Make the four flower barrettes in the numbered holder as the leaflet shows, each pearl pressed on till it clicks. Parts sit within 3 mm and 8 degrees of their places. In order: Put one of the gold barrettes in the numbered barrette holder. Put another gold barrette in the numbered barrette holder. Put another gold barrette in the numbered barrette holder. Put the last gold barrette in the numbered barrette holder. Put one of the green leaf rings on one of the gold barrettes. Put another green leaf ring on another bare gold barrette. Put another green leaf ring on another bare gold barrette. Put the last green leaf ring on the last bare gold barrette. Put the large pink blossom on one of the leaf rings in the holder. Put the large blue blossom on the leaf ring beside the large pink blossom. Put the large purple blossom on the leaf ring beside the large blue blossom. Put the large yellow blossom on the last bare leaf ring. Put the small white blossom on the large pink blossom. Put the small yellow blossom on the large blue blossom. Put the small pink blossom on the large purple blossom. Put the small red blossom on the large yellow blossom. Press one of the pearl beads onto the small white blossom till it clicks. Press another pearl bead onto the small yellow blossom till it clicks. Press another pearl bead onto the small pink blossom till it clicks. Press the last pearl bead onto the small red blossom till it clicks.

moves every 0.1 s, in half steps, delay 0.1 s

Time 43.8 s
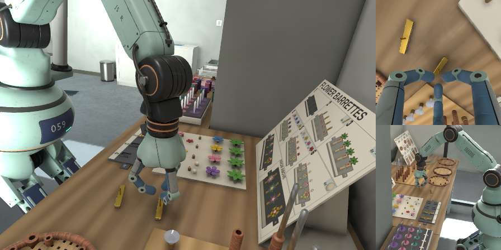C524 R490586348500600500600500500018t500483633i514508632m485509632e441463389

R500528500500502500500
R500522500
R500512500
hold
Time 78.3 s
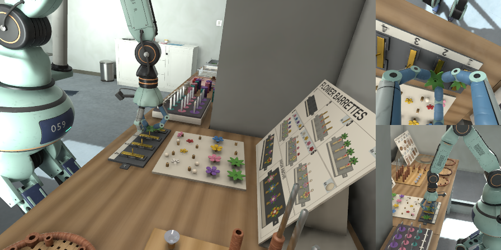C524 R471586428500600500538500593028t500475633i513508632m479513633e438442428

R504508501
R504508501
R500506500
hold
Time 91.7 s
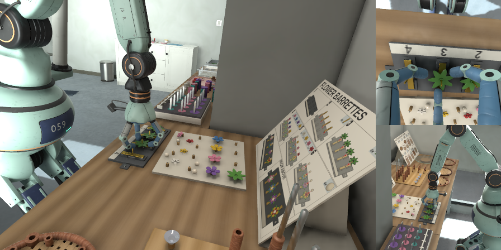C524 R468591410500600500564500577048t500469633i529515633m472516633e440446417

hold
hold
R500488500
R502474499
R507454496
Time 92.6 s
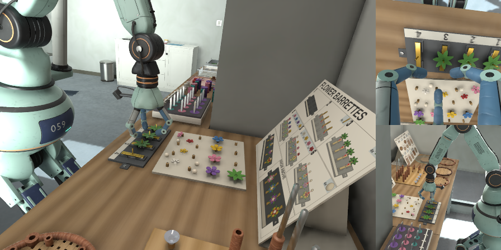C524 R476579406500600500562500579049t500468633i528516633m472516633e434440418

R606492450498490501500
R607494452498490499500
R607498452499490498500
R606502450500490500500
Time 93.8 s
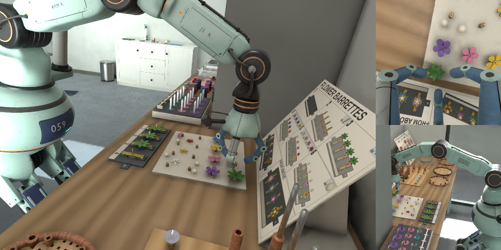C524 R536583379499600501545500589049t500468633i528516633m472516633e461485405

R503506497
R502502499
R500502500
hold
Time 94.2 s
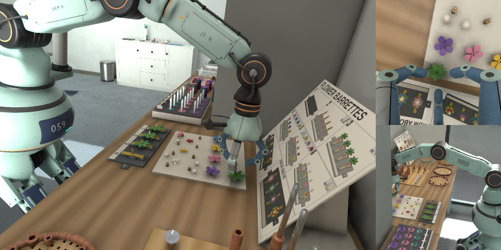C524 R537584379500600500545500589049t500468633i528516633m472516633e462488405

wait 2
R500508500500502500500
R501516502499504498500
R501526502
R500530500500502500500
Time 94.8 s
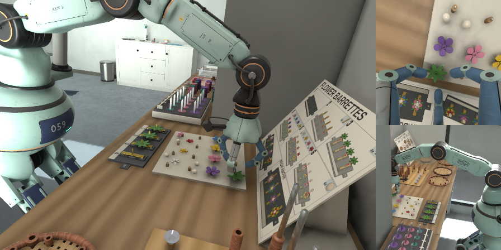C524 R537586379500600500546500589049t500468633i528516633m472516633e462488405

R500528500
R500520500
R500510500
hold
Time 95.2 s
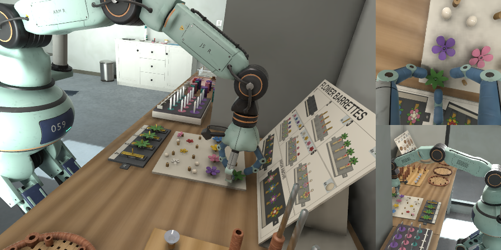C524 R537591379500600500547500588049t500468633i528516633m472516633e463492404

R500500500
Rt500504500i496497500m504497500
hold
hold
Rt500504500i495497500m505498500
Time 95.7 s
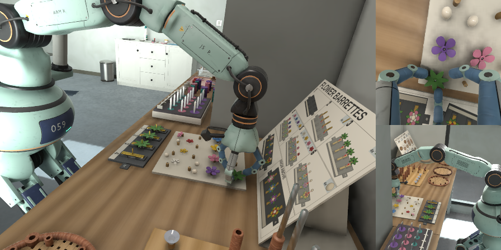C524 R537592379500600500547500588043t500471633i526514633m474514633e463492404

Rt500507500i495498500m505498500
Ri495498500m505498500
Rt500500499i495497499m501499499
Ri495497500
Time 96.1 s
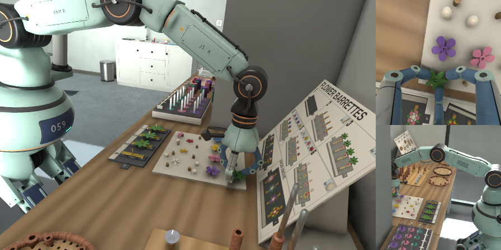C524 R537591379500600500547500588034t500475634i520512633m478514634e463492404

Ri495497500
Ri496497500
Ri495497500m500499500
Ri495497500
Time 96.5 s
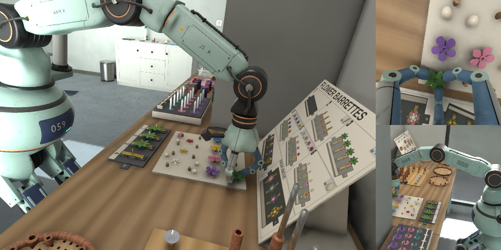C524 R537592379500600500547500588031t500473633i515509633m478513633e463492404

Rt500503499i497499498m504498498
Rt500506498i494497495m508496496
Rt500507497i494496494m509495495
Rt500504498i497498497m505496497
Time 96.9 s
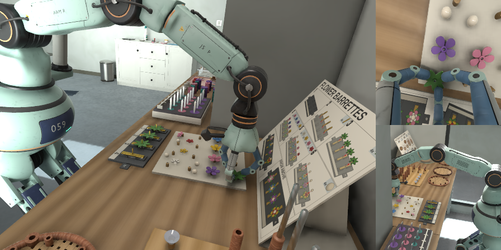C524 R537592379500600500547500588028t500474633i513508633m478513633e463492405

hold
hold
R500488500
R498474501
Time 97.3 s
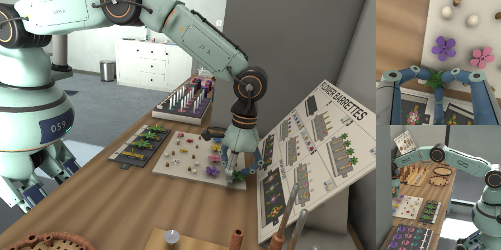C524 R537592379500600500547500588028t500475632i513508632m479513633e463492404

R490456503
R479448506
R448456513500498500500
R416472520500496500500
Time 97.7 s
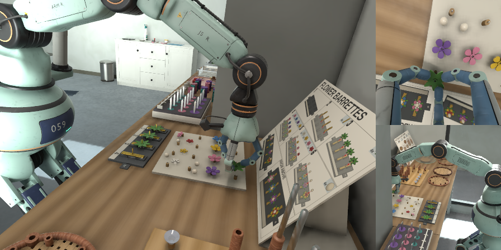C524 R535583379500600500547500588028t500475632i513507632m479513632e460483405

R397482526501496502500
R387488528501496502500
R386494531501496502500
R382496532501494502500
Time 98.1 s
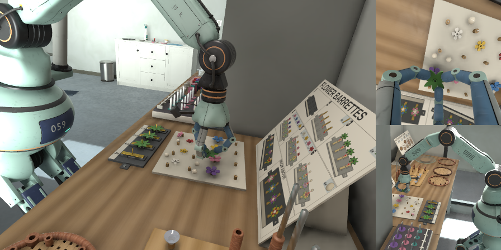C524 R514579384501600500545500589028t500475632i513507632m479513632e450461408

R384500530501494502500
R382504530501496502500
R384508530501496502500i497499498m503495498
R386512529501496502500
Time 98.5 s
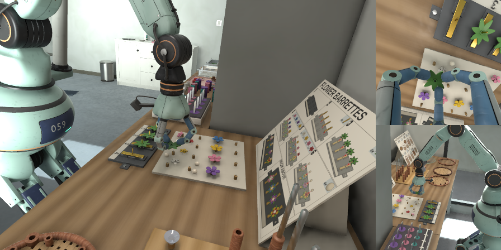C524 R489579391501600500541500591028t500475632i513507632m479513632e439447411

R401516525501496504500
R419518521501496504500
R448520513
R473520506
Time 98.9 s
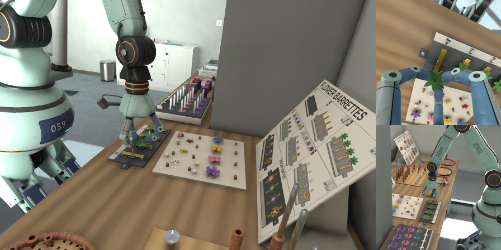C524 R467582397501600500539500592028t500475632i513507632m478513632e432441413

R488514503
R496508501
hold
hold
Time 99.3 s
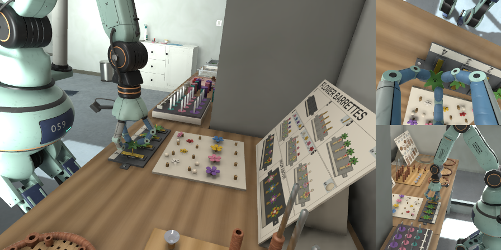C524 R463585398500600500538500592028t500475632i513507632m478513632e433441412

hold
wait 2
R500504500
R498510501
R501510502
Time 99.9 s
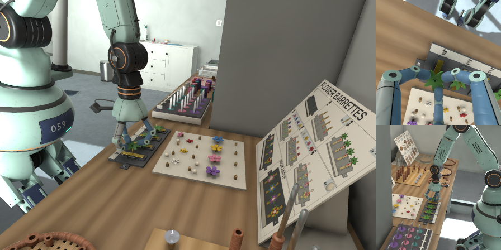C524 R463585397500600500538500592028t500475632i513507632m478513632e433442412

R504508501
R504506499
R500506500
Ri498500498
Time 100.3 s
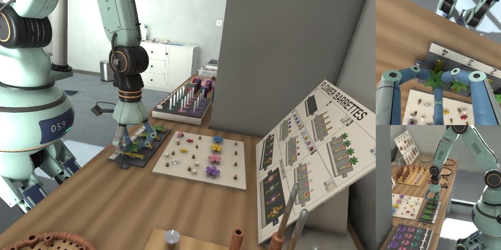C524 R463587398500600500538500592028t500475632i513507632m478513632e435443411

R500502500
hold
Ri498500499
hold
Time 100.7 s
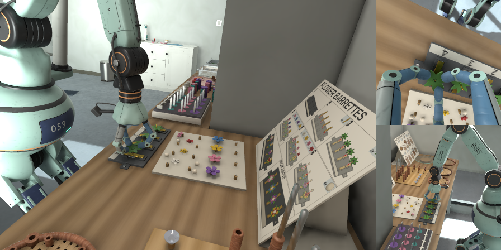C524 R463588398500600500538500592028t500475632i513508632m478513632e435444411

hold
R500508500
R500516500499502498500
R500518500
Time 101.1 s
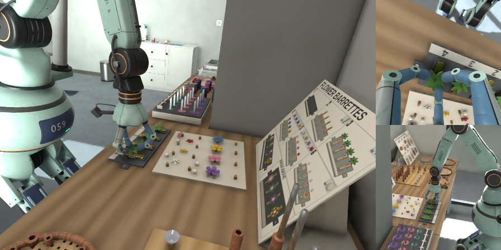C524 R463589398500600500539500592028t500475632i513508632m478513632e436444411

R500516500
hold
Ri499500499m503496498
R500500500t500501500i499500500m501499500
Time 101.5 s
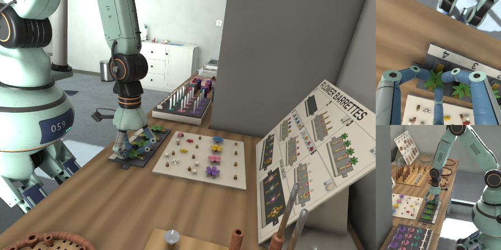C524 R463591398501600500539500592028t500475632i513508632m478513632e438446410

Rt500499500i501501500m499501500
Rt500496500i503502500m497502500
Rt500494500i505503500m495503500
Rt500491502i515508500m491505504
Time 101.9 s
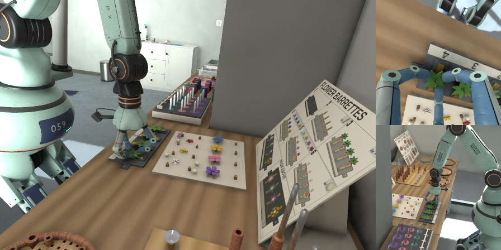C524 R463592398501600500539500592032t500472632i515509632m477514633e438446410

Rt500496501i513507501m496502501
Ri509505500m498500500
hold
hold
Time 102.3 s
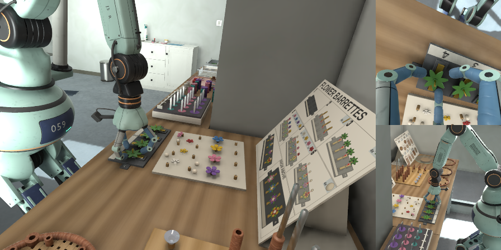C524 R463592398501600500539500592049t500467633i527516633m472517634e438446410

R500488500
R500474500
R506454500
R521442500501502502500t500501500i499500500m501500500
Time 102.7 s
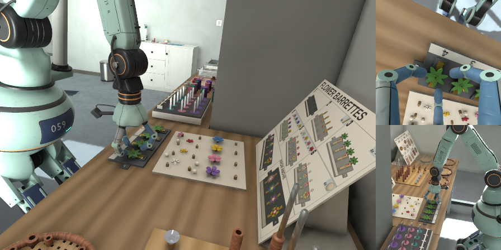C524 R464588398501600500539500592049t500467633i528516633m472516633e436444411

R558452500501506502500t500501499m501500499
R593474498500510500500
R613488496500512500500
R615494496500512500500
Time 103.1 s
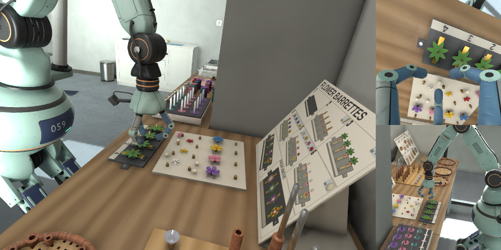C524 R478579397500600500544500590047t500468633i527516633m473516633e434441414

R616498498500510500500
R614500498499510498500
R616504498499512498500
R610508497499512498500
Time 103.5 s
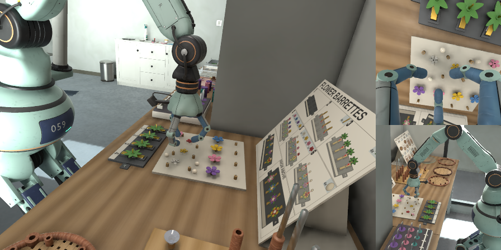C524 R504578397499600500551501586047t500468633i527516633m473516632e444452414

R595514497501510498500
R576518497501510498500
R549520498i501500500
R527518500
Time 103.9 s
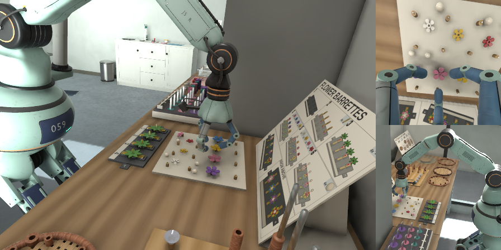C524 R523582396499600500558500581047t500468633i527516633m473516632e455466413

R510512499
R502508499
hold
hold
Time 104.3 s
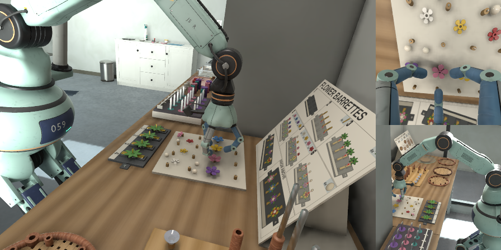C524 R525584396500600500558500581047t500468632i528516633m473516632e457470413

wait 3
R500508500
R500516500500502500500
R501524498
R501528498500502500500
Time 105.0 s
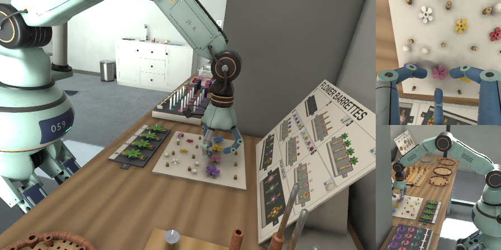C524 R525586396500600500558500581047t500468632i528516633m473516632e457471413

R500528500
R500520500
R500510500
hold
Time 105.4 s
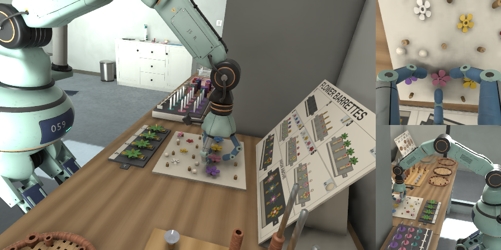C524 R525591396500600500559500581047t500468632i528516633m473516632e459474413

hold
Rt500504500i496498500m504497500
hold
Ri496498500m504497500
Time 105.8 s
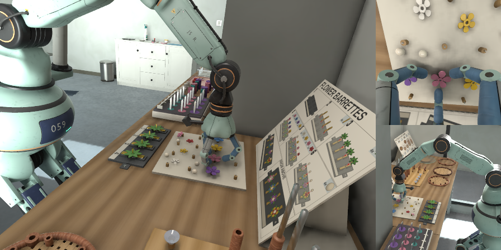C524 R525592396500600500559500581044t500470632i526515633m475515632e459474413

Rt500506500i496497500m504498500
Ri496497500m504498500
Rt500505500i496497500m504498500
Rt500503500i495498500m504498500
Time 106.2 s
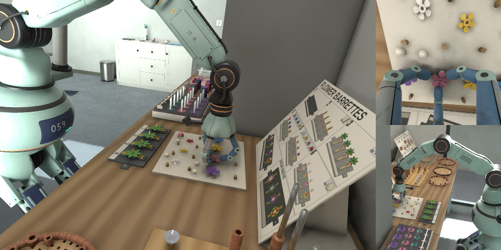C524 R525592396500600500559500581032t500476632i521512633m479512632e459474413

Rt500503500i495498500m504498500
Rt500503500i499500500m500500499
Rt500499500i498500499m501500499
Rt500500499i496498497m504498497
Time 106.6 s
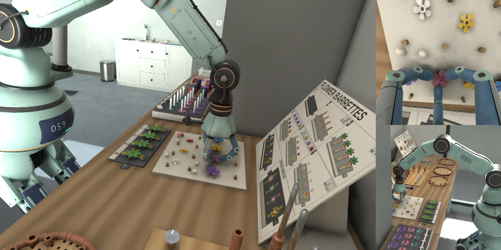C524 R525591396500600500559500581029t500479633i520511634m480511633e459474413

Rt500501498i494497496m507497497
Rt500502498m507497497
Rt500502499
hold
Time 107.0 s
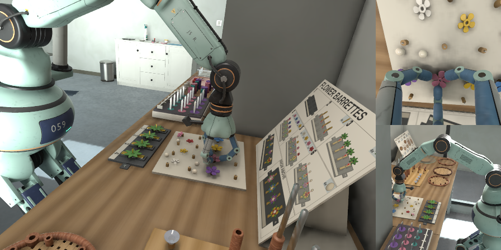C524 R525592396500600500559500581028t500478632i520510632m480510633e459474413

hold
R500488500m506498497
R499472502
R492454509
R480446518500502500500
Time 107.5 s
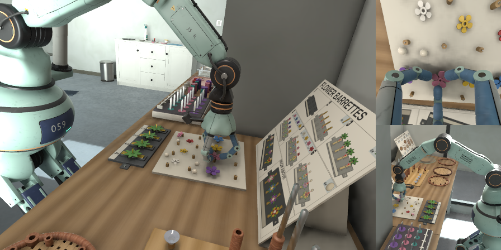C524 R525589396500600500559500581028t500478632i520510632m480510633e458472413

R454458542500506500500
R430476566500510500500
R415486579500512500500
R408492585501512502500
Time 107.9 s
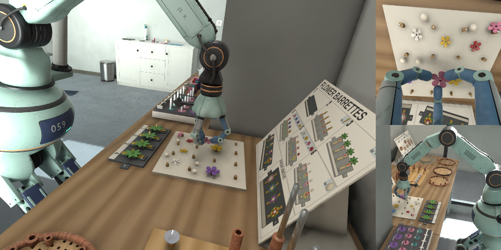C524 R516580405501600500563500578028t500478632i520510632m480510633e452459418

R406496586501512502500
R408500585501514502500
R409504587501514502500
R408510585502512501500
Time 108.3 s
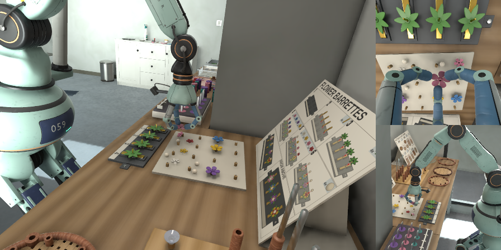C524 R496579423501600499570500572028t500478632i520510632m480510633e443447426

R418514576502510501500
R432516561501510502500
R456520542
R478522523
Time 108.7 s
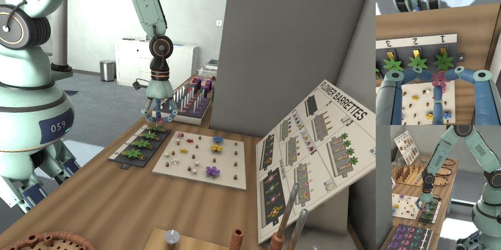C524 R478582439501600499576500565028t500478632i520510632m480510633e438442434

R490516509
R498508501
R500502500502500499500
hold
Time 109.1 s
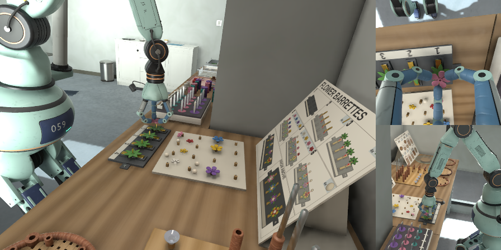C524 R474585442500600499576501565028t500478632i520510632m480510633e439443436

hold
hold
hold
R501506498
R503510497
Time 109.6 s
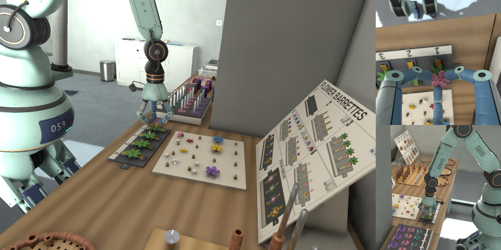C524 R475585442500600500576500565028t500478632i520510632m480510633e439443435

R505510496
R506508498
R502506499
R500506500
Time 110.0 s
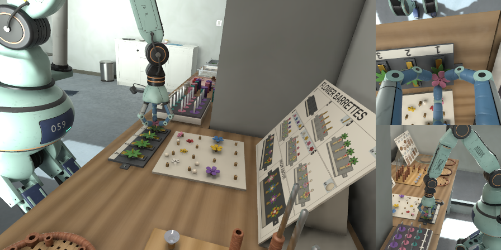C524 R475587442500600500576500565028t500478632i520510632m480510633e441444435

hold
hold
hold
R500504500
R500508500
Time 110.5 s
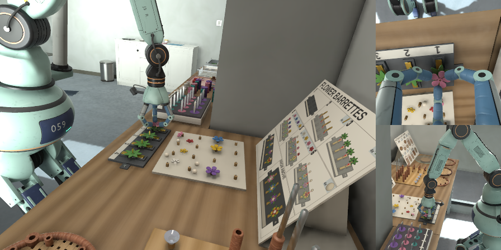C524 R475588442500600500576500565028t500478632i520510632m480510633e441445435

R500510500
R500510500
hold
R500502500i496498499m505498498
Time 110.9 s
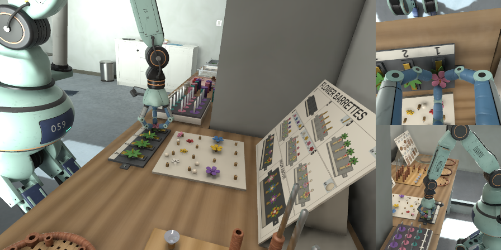C524 R475590442500600500576500565028t500478632i520510632m480510633e443446435

Rt500501500i499499500m502499499
Rt500499500i501501500m499501500
Rt500496500i503502500m497502500
Rt500494500i505503499m495503500
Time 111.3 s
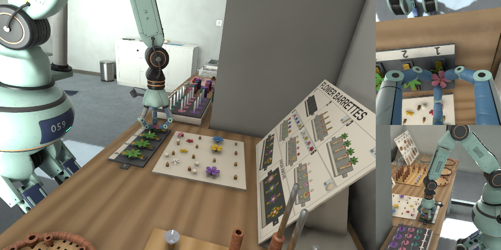C524 R476590442500600500576500565028t500478632i520510633m480510633e443447435

Rt500494500i506504500m494504500
Ri503503500m497503500
hold
hold
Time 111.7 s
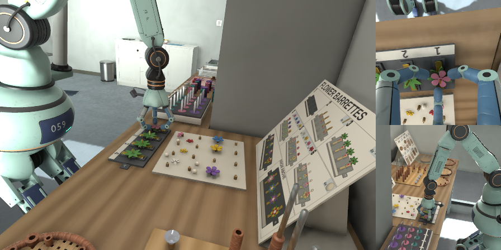C524 R475590442500600500576500565041t500472632i525514633m475514633e443447435

Rt500500501
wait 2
R498486501
R502472499
R522456496
